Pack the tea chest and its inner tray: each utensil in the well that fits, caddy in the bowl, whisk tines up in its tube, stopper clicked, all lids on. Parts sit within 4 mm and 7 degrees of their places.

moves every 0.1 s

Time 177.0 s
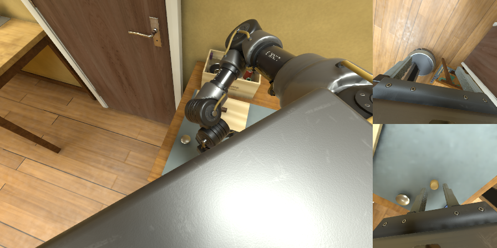C562 R524674308500600500553500415040e547585361 L378610267500600500504500600110e355520215 E470562

hold
hold
hold
hold
R500505501500499500500
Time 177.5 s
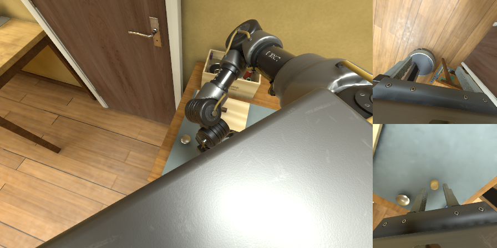C562 R524674308500600500554500416040e547585361 L378610267500600500504500600110e355520215 E470562

R500510501
R500514501
R500514500
R500510500
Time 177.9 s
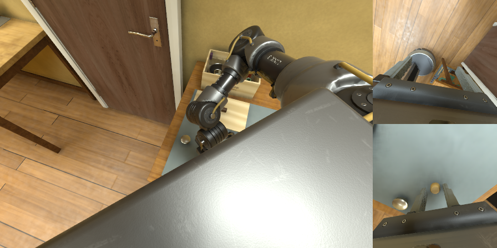C562 R523680308500600500554500416040e550588360 L378610267500600500504500600110e355520215 E470562

R501507500
hold
hold
hold
R500500500500500500460
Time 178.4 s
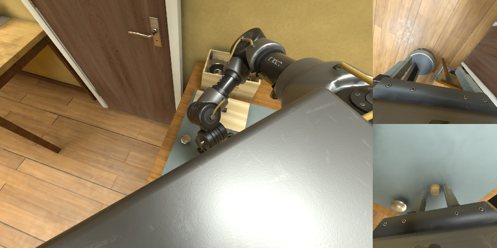C562 R524681308500600500554500416040e551589359 L378610267500600500504500600110e355520215 E470562

hold
hold
hold
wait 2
R500495500
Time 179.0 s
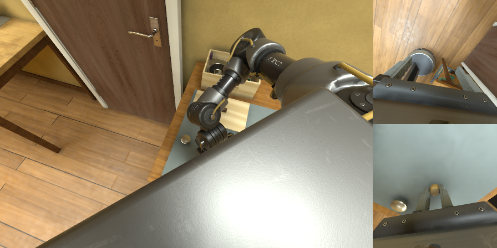C562 R523681308500600500554500416024e551589359 L378610267500600500504500600110e355520215 E470562

R500487500
R504482507
R511483518500499500500
R519484531500498500500
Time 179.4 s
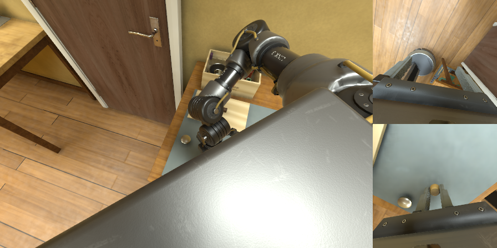C562 R525676310500600500554500416024e554584362 L378610267500600500504500600110e355520215 E470562

R526484540500496500500
R529483546500495501500
R530482548500495500500e564466496
R529482548500495500500e558466492
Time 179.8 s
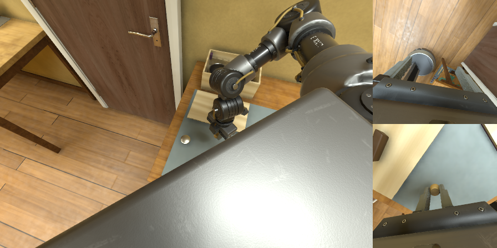C562 R535669327500600500559500419024e580571363 L378610267500600500504500600110e355520214 E470562

R528483547500494500500e551470488
R528483548500494500500
R529484548501494500500
R530484548501494500500
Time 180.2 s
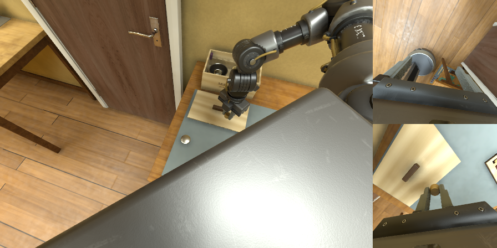C562 R548661350500600500566500425024e600560357 L378610267500600500504500600110e355520215 E470562

R530483548500494500500
R529483547500494500500
R528483548501494499500
R529484548501494499500
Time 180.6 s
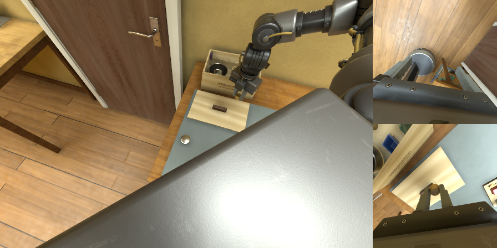C562 R559655367499600500572500431024e610554352 L378610267500600500504500600110e355520215 E470562

R529485549500494500500e504488498
R530489548500495500500
R529495548501495499500
R527502544501496499500
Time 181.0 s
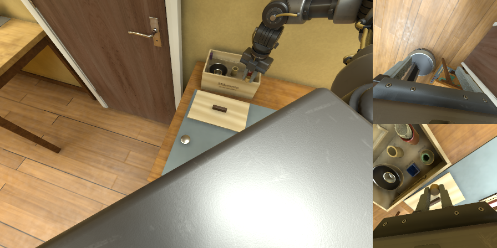C562 R572649390499600500578500437024e610551352 L378610267500600500504500600110e355520215 E470562

R524508540501497499500
R517514529
R510520516
R504521507
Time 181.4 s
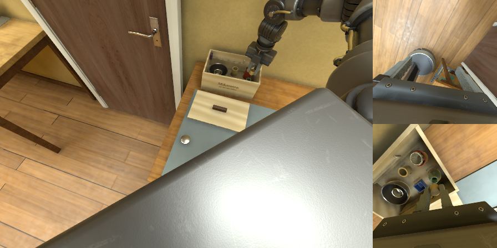C562 R580654403500600500579500439024e604554355 L378610267500600500504500600110e355520214 E470562

R501517501
R500512500
R500509500
R499506500
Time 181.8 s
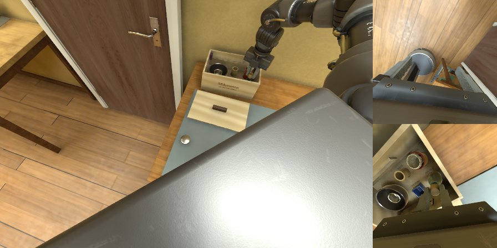C562 R580660403500600500579500439024e602557356 L378610267500600500504500600110e355520215 E470562

R499504500
hold
hold
hold
R501500499
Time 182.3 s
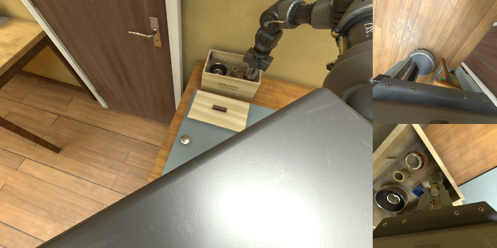C562 R580661403500600501579500439024e602558356 L378610267500600500504500600110e355520215 E470562

hold
hold
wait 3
R500502500
R500504500
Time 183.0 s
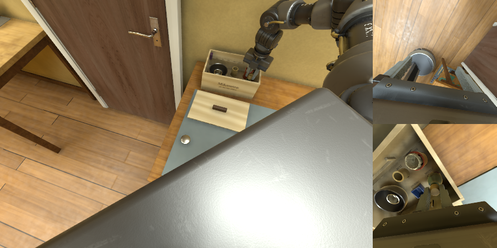C562 R580662403500600500579500439024e602558356 L378610267500600500504500600110e355520215 E470562

R500506500
R500506500
R500506500
R500505500
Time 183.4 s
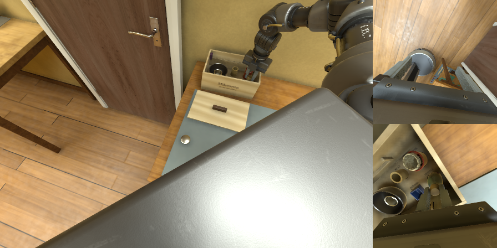C562 R580665403500600500579500439024e601560357 L378610267500600500504500600110e355520215 E470562

R500504500
hold
R500500500
hold
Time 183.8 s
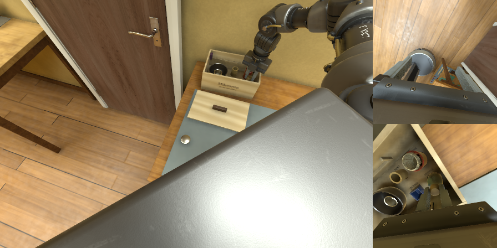C562 R580665403500600501579500439024e601560357 L378610267500600500504500600110e355520215 E470562

hold
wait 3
R500502500
R500504500
R500506500
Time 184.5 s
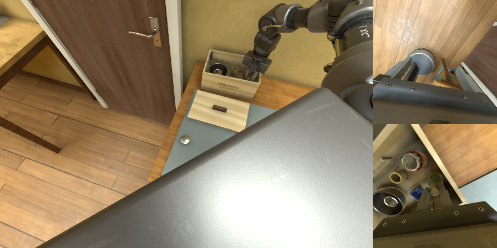C562 R580665404500600501579500439024e601560357 L378610267500600500504500600110e355520215 E470562

R500507500
hold
R500507500
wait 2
R501504500
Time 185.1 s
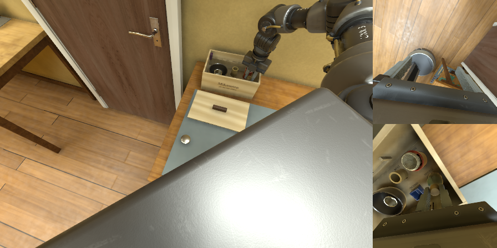C562 R580665404500600501579500439024e600560358 L378610267500600500504500600110e355520215 E470562

R501501500
R500499501
R500498500
R500497500
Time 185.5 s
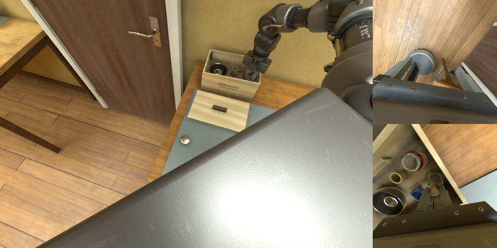C562 R580665403500600500579500439024e601560356 L378610267500600500504500600110e355520214 E470562

hold
hold
hold
hold
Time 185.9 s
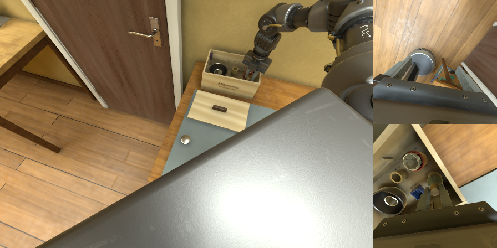C562 R580664403500600501579500439024e601560357 L378610267500600500504500600110e355520215 E470562

R501501500
R501502499
R500502499
hold
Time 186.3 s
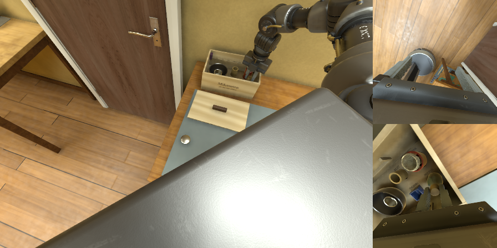C562 R581665403500600501579500439024e601560357 L378610267500600500504500600110e355520215 E470562

R500501500
hold
hold
R500501500499500500515
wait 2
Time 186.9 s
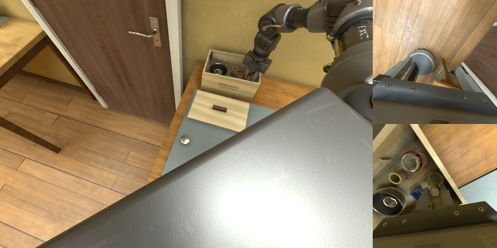C562 R581665403500600500579500439028e600560357 L378610267500600500504500600110e355520215 E470562

hold
R500495500
R500485500
R498477498
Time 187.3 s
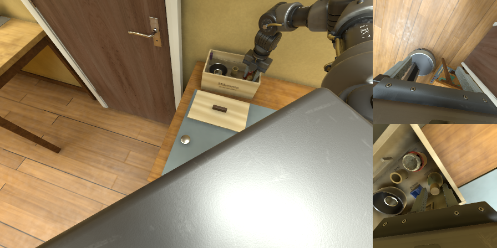C562 R581663403500600500579500439039e601559357 L378610267500600500504500600110e355520215 E470562

R495474495
R486477487
R474482476
R466490468
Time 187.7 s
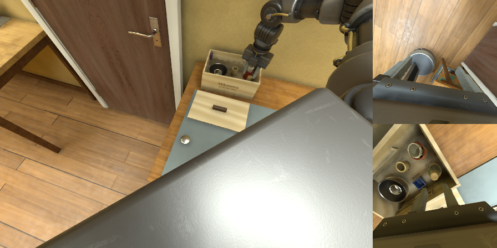C562 R575654398500600500579500439039e605554355 L378610267500600500504500600110e355520215 E470562

R462497464
R460503462e495501503
R460507461e491501505
R460509462e485505508
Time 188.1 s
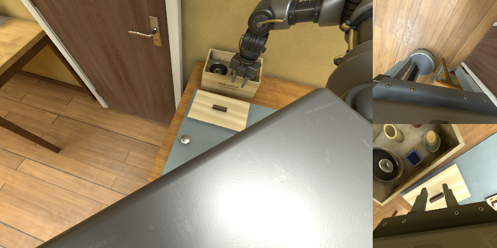C562 R559653382501600500579500439039e604554356 L378609267500600500504500600110e355519215 E470562

R460510463e480508510
R460512462e475508512
R460513462
R460512463
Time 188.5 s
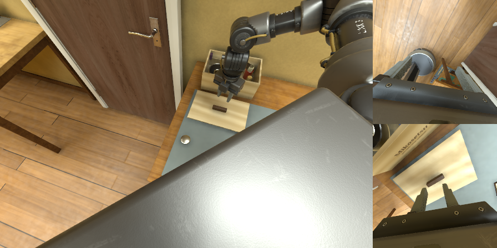C562 R542659366500600500579500439039e593558360 L378610267500600500504500600110e355520215 E470562

R461512463
R461512463
R460512462
R460513462e451516508
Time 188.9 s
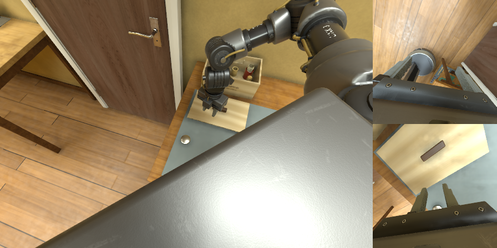C562 R525664351500600500579500439039e577566365 L378610267500600500504500600110e355520215 E470562

R461512463e449516505
R462512464e448518501
R464511466e451517498
R469510470e456516495
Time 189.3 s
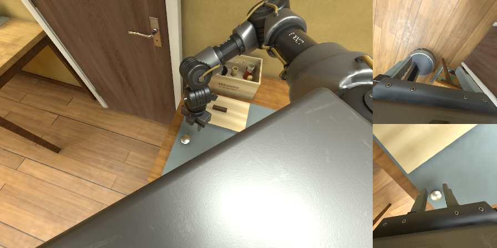C562 R512668337501600500579499439039e555572365 L378610267500600500504500600110e355520215 E470562

R474509475e462513494
R481510482
R488513489
R495513495
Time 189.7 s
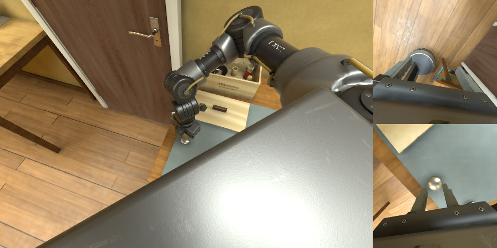C562 R501673328500600500579499439039e543578363 L378610267500600500504500600110e355520215 E470562

R499511498
R500507500
hold
hold
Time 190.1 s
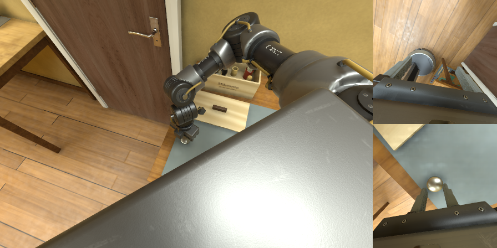C562 R501677327500600500579499439039e543580362 L378610267500600500504500600110e355520215 E470562

hold
R501499500501500501519
hold
R501500500500500500500
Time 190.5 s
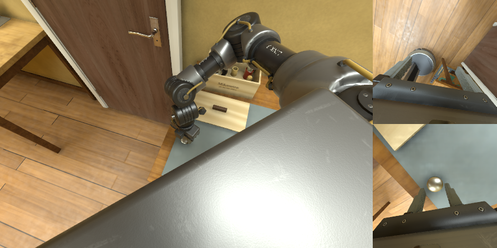C562 R501677327500600501579501439055e543580362 L378610267500600500504500600110e355520215 E470562

hold
hold
hold
R501504500
R502511502
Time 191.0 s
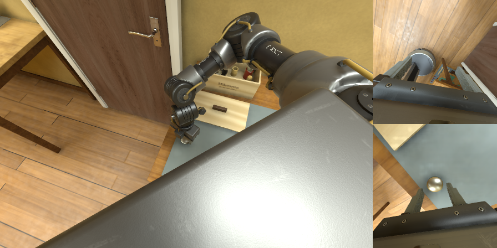C562 R501677327500600500579500439058e543581362 L378610267500600500504500600110e355520215 E470562

R503514502
R502512501
R501508500
hold
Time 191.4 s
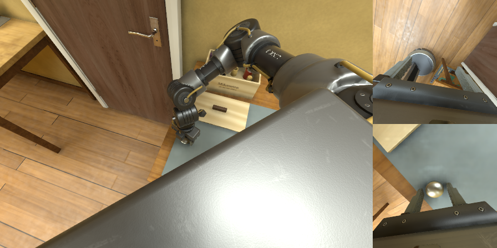C562 R502682327500600500579500439058e545584361 L378610267500600500504500600110e355520215 E470562

hold
hold
R500500500500500500460
R500500500500500500460
R500500500500500500460
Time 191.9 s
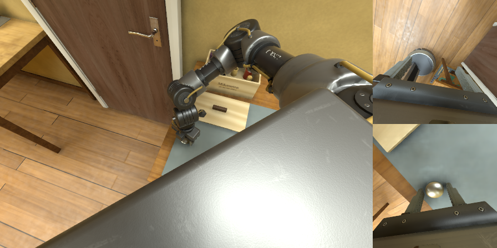C562 R502682328500600500579500439049e545584361 L378610267500600500504500600110e355520215 E470562

R500500500500500500460
R500500500500500500490
R500500500500500500490
R500495500500500500490
R500487501
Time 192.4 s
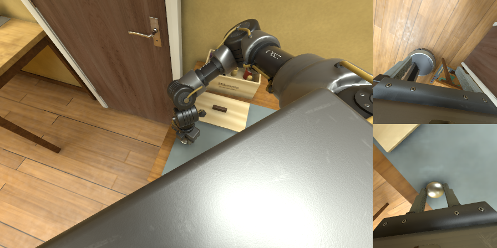C562 R502682328500600500579500439042e545584361 L378610267500600500504500600110e355520215 E470562

R504482508
R509481519
R516481532500502500500
R520480542500505500500
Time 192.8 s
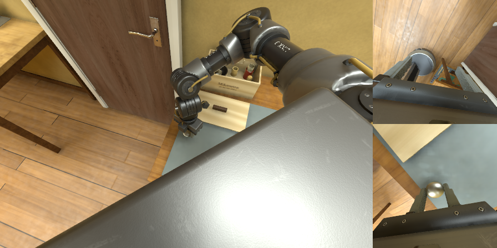C562 R504675333500600500579500439042e551577364 L378610267500600500504500600110e355520215 E470562

R522479548500506500500e536473507
R523479550500506500500e536472505
R523479550500506500500
R523479549500506500500
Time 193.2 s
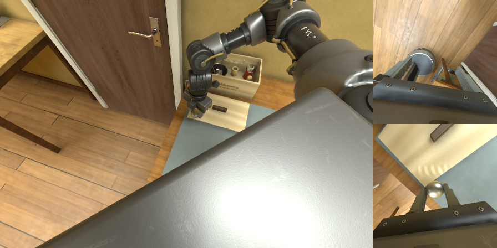C562 R514665355500600500573500432042e566566366 L378610267500600500504500600110e355520215 E470562

R523479549500506500500
R523478550500506500500
R523479550500506500500
R523480549500506499500
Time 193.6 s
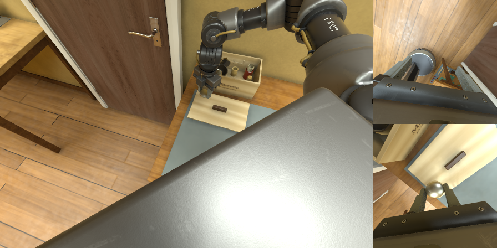C562 R524657376500600500567500426042e576559366 L378610267500600500504500600110e355520215 E470562

R524482551501506499500e506484500
R523485551501506500500
R524491552501506500500
R525499552501506500500
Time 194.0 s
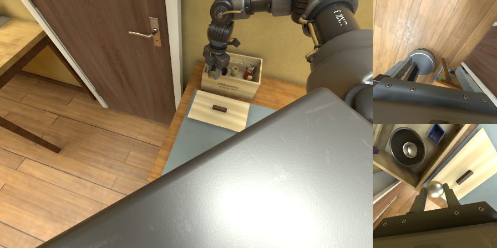C562 R532651395500600500561500421042e578554366 L378610267500600500504500600110e355520215 E470562

R523509550501506500500
R520518545500505500500
R516524537501503499500
R512527528501502499500
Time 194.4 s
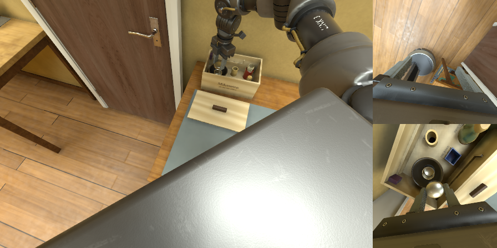C562 R542656416499600499555500416042e567560367 L378610267500600500504500600110e355520215 E470562

R508526518
R504522509
R501518503
R500514501
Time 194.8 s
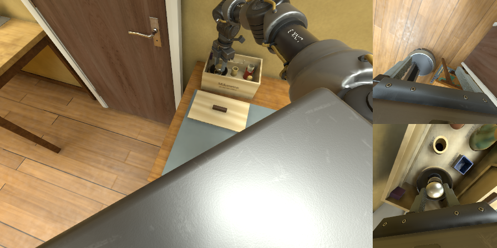C562 R544665422500600500554500416042e556569366 L378610267500600500504500600110e355520215 E470562

R500510500
R500506500
R500504499
R500503499
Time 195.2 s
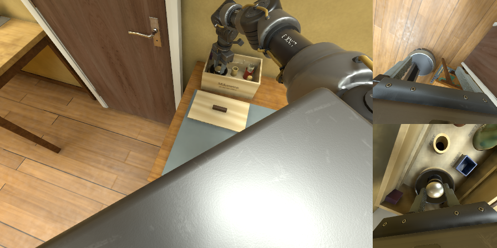C562 R544668422500600500554500416042e554572365 L378610267500600500504500600110e355520215 E470562

R500501500
hold
hold
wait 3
R500501500
